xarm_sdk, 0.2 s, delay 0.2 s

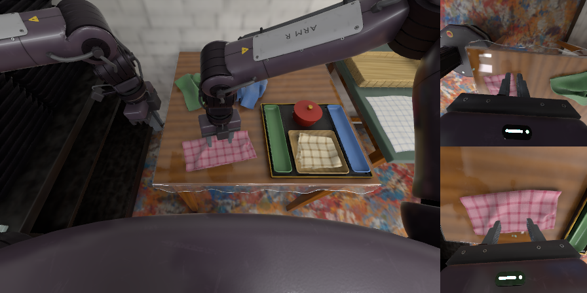R 422 2 763, 0 0 -100, 22 -98 0, 56. L 453 195 812, 0 -14 -99, 100 -1 0, 13. Base. Head 0 60. Camera 122 1 1250, 50 0 -87, 0 -100 0
right.set_servo_cartesian([421.8, 1.8, 763.0, 179.8, 0.0, 12.5])
right.set_gripper_position(433)
left.set_servo_cartesian([452.8, 195.1, 811.6, -180.0, 7.9, 89.6])
left.set_gripper_position(99)
base.move(0.0, 0.0, 0.0)
head.move(0.0, 59.9)

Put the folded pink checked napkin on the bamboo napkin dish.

right.set_servo_cartesian([421.7, 2.5, 753.4, 179.8, 0.0, 12.5])
base.move(0.0, -0.1, 0.0)
